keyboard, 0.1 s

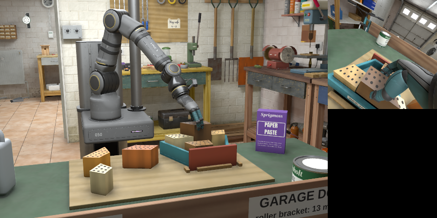R 117 321 1198, 28 96 8, 26 0 -97, 43, tips 13 8 105, 18 64 105, 4 64 105. Base. Camera 1286, 0 21 98, 100 1 0

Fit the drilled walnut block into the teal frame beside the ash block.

> f3 w1 x14
